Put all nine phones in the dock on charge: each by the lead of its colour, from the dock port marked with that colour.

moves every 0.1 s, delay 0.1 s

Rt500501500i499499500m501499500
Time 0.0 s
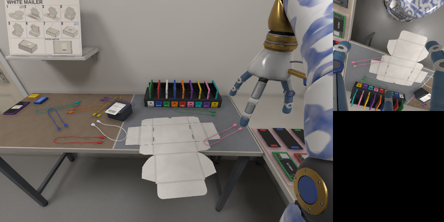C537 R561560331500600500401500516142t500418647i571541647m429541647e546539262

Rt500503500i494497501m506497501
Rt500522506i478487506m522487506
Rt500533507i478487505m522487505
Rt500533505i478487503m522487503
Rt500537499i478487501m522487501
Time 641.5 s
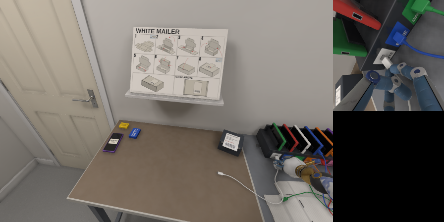C537 R651671367512559580491581442020t500528601i502511644m488509646e623591251

R504496506
R504493507
R505494510
R504497513
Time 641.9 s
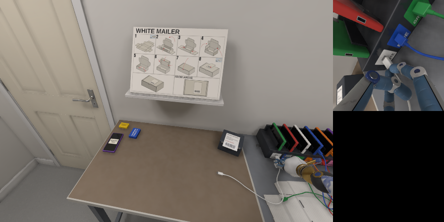C537 R651669369512559580491581442019t500528601i504508644m488509646e622591252

R504499516
R504499516t500499498m509495496
R505499517
R507499513t500499499
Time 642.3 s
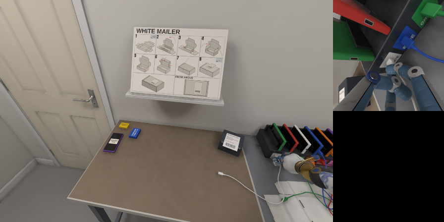C537 R652669372512558580491581442016t500528599i498503640m486510646e623591255

R504499505
R503498500t500500501
R502500496m509496496
R501500491t500501502
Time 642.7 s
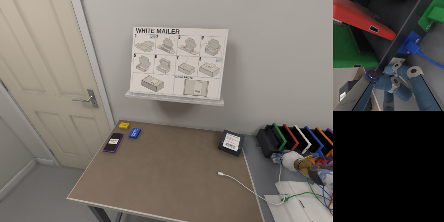C537 R652668372513558581491582443014t500527600i498502640m486507646e622591255

R501501488t500501502
R500501488m509497496
R501501492t500499498m509497496
Rm509497496
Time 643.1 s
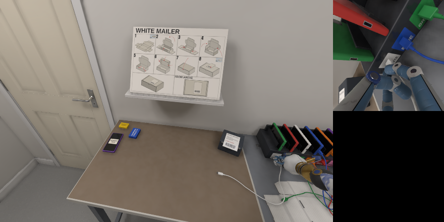C537 R651669369513558581491582443014t500528601i498501640m486505646e622591252

Rm509497496
Rm509497496
Ri510503506m502505501
Ri512504506m503508501
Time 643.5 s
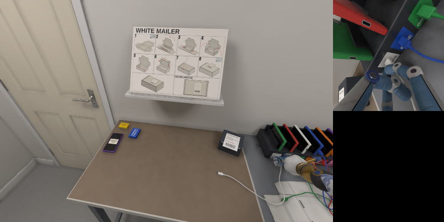C537 R651669369513558581491582443015t500527599i502503643m485505647e622591252

Rt500501501i512504505m504511501
Rt500501502i509504503m505510501
Rt500501502m506509499
Rm507507498
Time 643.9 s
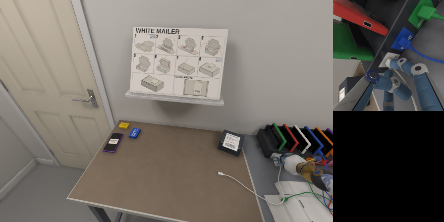C537 R651668369513558581491582443023t500528601i512507646m485509648e622590252

Rt500499498m508506497
Rm509503497
Rm508498497
Rm505490497
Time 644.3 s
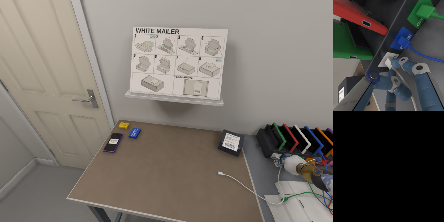C537 R651669369513558581491582443024t500527599i513507647m489514646e622591252

Rm503486497
Rt500501501m504485497
Rm503485497
Rt500501502m503486497
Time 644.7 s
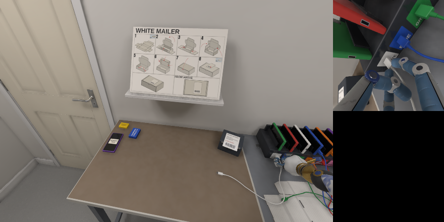C537 R651669368512558580491581443022t500528600i513507647m487507647e622590251

Rt500500502m503487496
Rt500500502m505492496
R499501499m500505501
R498502498m498510503
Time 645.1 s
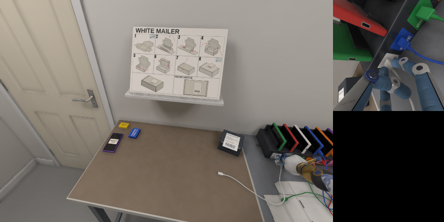C537 R651669368513558581491582443020t500528602i513507647m490499644e622591252

R498504498m497510503
R497506497m497509502
R497506497t500500499m495513503
R498505498m492520505
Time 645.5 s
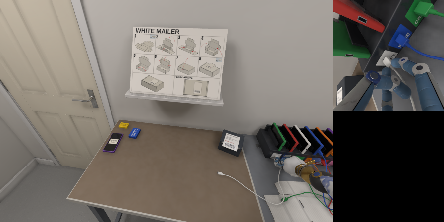C537 R650671367513558581491582443023t500528602i513507647m487510647e623591251

R499503500m492514504
Rm499499500
R500500499t500500501m502491498
Rm504490498
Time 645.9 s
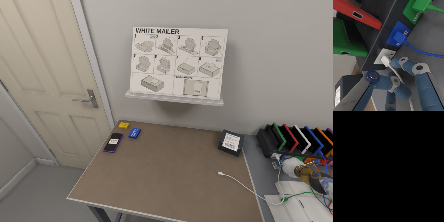C537 R650671367513558581491582443026t500528602i513507647m484512648e623591251

hold
hold
hold
hold
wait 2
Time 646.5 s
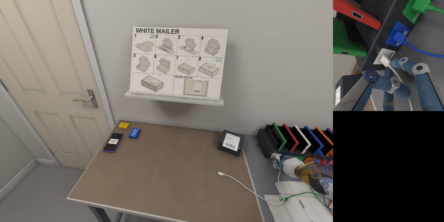C537 R650671367513558581491582443023t500528602i513507647m487508647e623591251

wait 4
Ri486492493m514492493
hold
hold
Ri485493491m515492491
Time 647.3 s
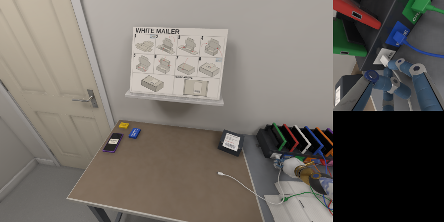C537 R650672367513558581491582443013t500528602i508502644m492503644e623591251

Ri483494490m516493491
Rm516494491
Ri485498492m515497492
Rt500500499
Rt500500498
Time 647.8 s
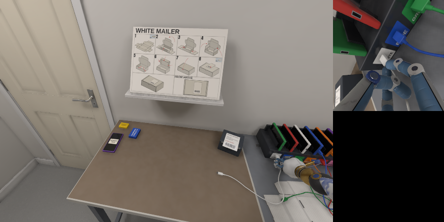C537 R650671367513558581491582443012t500528601i506499643m493500644e623591251

hold
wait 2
R500503502
R500506502
R501505506
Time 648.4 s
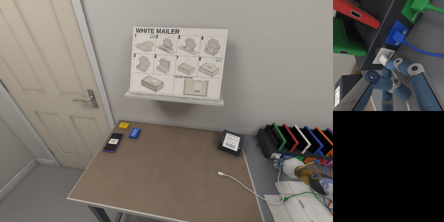C537 R650673367513558581491582443011t500528600i506499643m493500643e623592251

R502502511t500500502
R503500516
R503499520t500501500
R504499521t500500499
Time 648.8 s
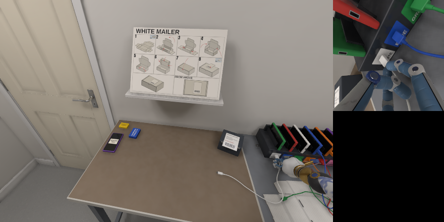C537 R651672369513558580491581443012t500528602i505503643m492504644e623592254

R504500522
R504501522
R503502520
R502505515
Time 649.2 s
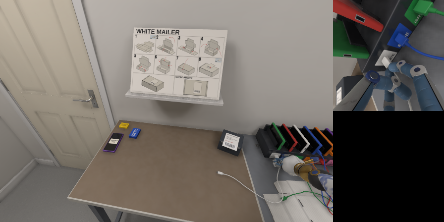C536 R651670370513559580490581442016t500528601i505507643m491508644e623591255

R501508510
R500509506
R500508503
R500505503t500500501
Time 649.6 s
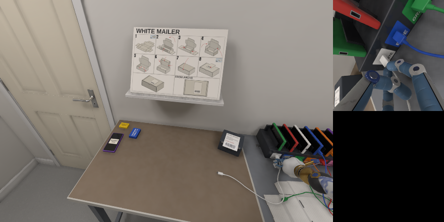C537 R650672368513558580491581443011t500528601i506500642m492501643e623592252

Rt500501500
Rt500500499
Rt500500499i486499493
Ri505504502m497503500
Rt500500501i512507502m490506500
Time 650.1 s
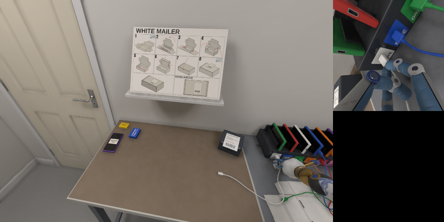C537 R650673367513558581491582443012t500528600i506499642m492501643e623592251

Ri511506501m491505499
Rt500500502i513506503m491506499
Ri506504503m497504502
Ri499502503m501502504
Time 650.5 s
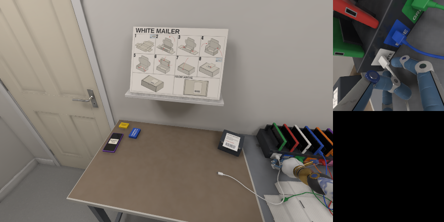C537 R650673368513558581491582443028t500528602i518506645m483507642e623593252

Ri496501502m504500503
Rt500500499i495500501m504500502
Rt500500498
Ri498500500
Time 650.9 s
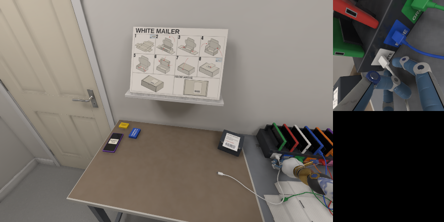C537 R650673368513558581491582443024t500528601i514508647m486508646e623593252

hold
Rt500500501
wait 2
R500498499t500500501
R499496498
R499495497
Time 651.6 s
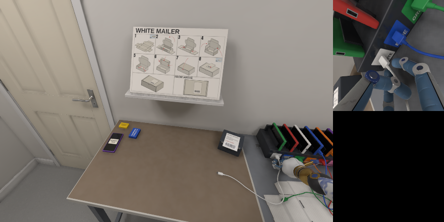C537 R650672368513558581491582443024t500528602i514508647m486508646e623592251

R499496497
hold
R500499500
hold
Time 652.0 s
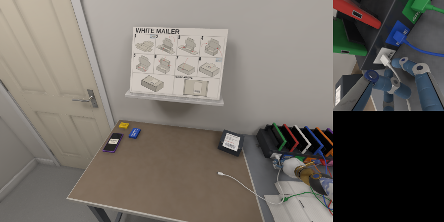C537 R650671367513558581491582443024t500528603i514508647m486508646e623591250

hold
Ri492495499m508495499
Ri486492493m514492494
hold
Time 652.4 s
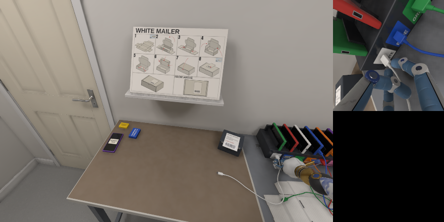C537 R650671367513558581491582443016t500528603i508504646m491505646e623591250

Ri488494492m514492491
Ri482493488m519492487
Ri480494487
Ri481495488m518495489
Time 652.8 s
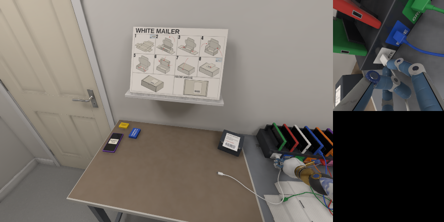C537 R650671367513558581491582443012t500528603i506500643m493499643e623591250

Ri482496489m516497490
Ri483497490
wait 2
R500502500
R500505501
R501504504
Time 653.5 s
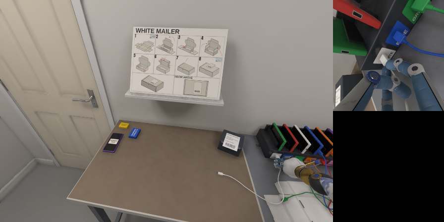C537 R650672367513558581491582443011t500528603i506499643m493499643e623592251

R501500507
R502499510t500500499
R502499513m517496490
R502499515m517496490
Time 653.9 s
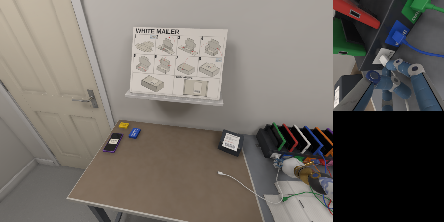C537 R650672369513558580491581443012t500528602i505501643m492501643e623592253

R503500516
Rt500500501
R502501515
hold
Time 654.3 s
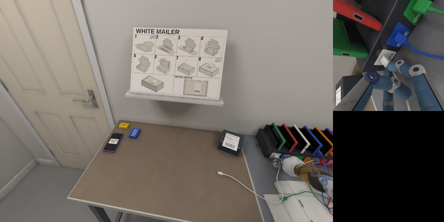C537 R651671369513558580491581442013t500528602i505504643m491504643e623591254

hold
R501503510
R500503506
R499503503
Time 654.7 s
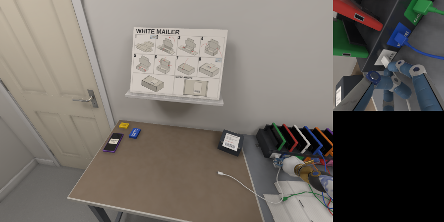C537 R651671368513558580491581443013t500529602i505503643m492503643e623591253

R499503502
R499502502
Ri484496491m516496491
Rm516497491
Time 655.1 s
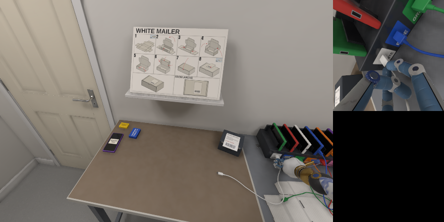C537 R650672367513558581491582443012t500528603i506501643m493501643e623591251

hold
Ri503503501m498502500
R500501502t500500499i512507502m490506500
R500501502t500500498i511506501m491505499
Ri512507502m491505499
Ri504503502m497503502
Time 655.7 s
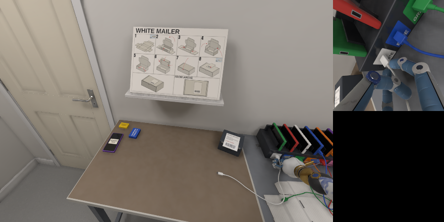C537 R650672368513558581491582443024t500529601i515506644m485505642e623592251

Rt500500501i499501502m501502504
Ri496500502m504500503
Rt500500502i496499501m503500503
Rt500500501m502500501
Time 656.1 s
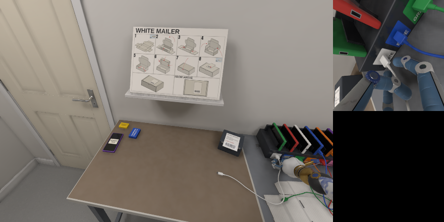C537 R650672368513558581491582443026t500529602i516508646m485507645e623592251

hold
Ri499500500m501500500
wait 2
R500496499
R499492497
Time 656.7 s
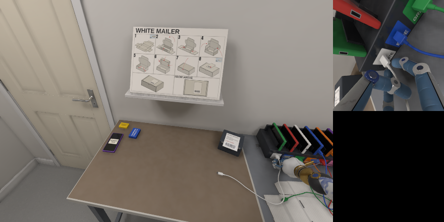C537 R650671368513558581491582443024t500529602i514508647m486507646e623591251

R498486492
R498480488
R498473486
R497468485
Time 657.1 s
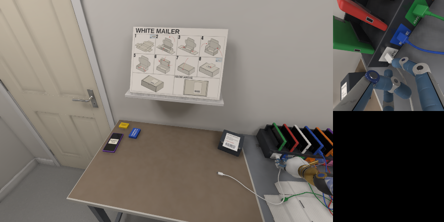C537 R649663363513558581491582443024t500529602i514508647m486507646e620585246

R497471488
R499477492
R500487497
hold
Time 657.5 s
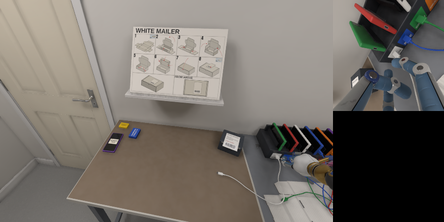C537 R649654359513558581491582443024t500529603i514508647m486507646e616578241

hold
hold
hold
R494503502498497499500
R481512504493489497500
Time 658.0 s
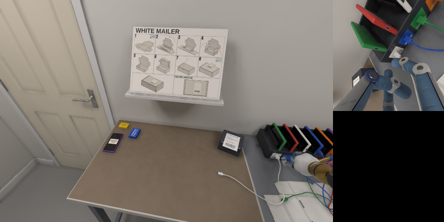C537 R647655360511560580494580441024t500529602i514508647m486507646e616578242

R463522507488478495500e499497520
R445529506484467494500e498495530
R430530502483458494500e495494536
R421527495484450494500e492493541
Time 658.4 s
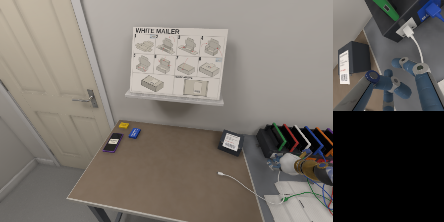C537 R625666361485574566528567431024t500529602i514508647m487507646e615577253

R420519489487447497500e490493542
R425509484491448500500e488494541
R434501481495452503500e487495536
R449496482497461505500e488496529
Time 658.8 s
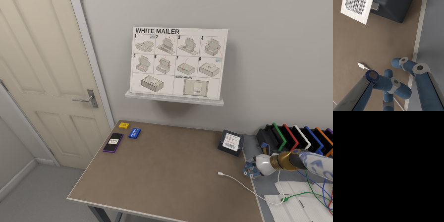C537 R592671353450581530572558463024t500529602i514508647m487507646e610574269

R466494487499472505500e491498521
R482496493500485504500e495500512
R494499497499495502500
hold
